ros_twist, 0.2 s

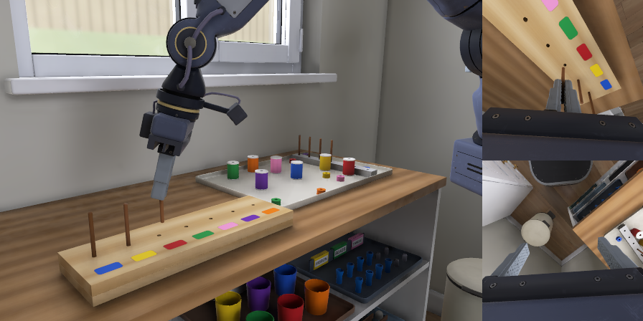R 377 -10 292, 0 0 -100, 0 100 0, 110. L 58 745 106, 2 25 -97, -100 8 0, 4. Base. Camera -527 665 289, 97 -8 -23, -8 -100 0

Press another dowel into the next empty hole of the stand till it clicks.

right_twist: {linear: {x: 0.000, y: 0.000, z: 0.000}, angular: {x: 0.00, y: 0.00, z: 0.00}}
right_gripper: {position: 0.110}
left_twist: {linear: {x: -0.014, y: 0.021, z: -0.021}, angular: {x: 0.00, y: -0.01, z: 0.03}}
left_gripper: {position: 0.000}
cmd_vel: {linear: {x: 0.000, y: 0.000}, angular: {z: 0.00}}
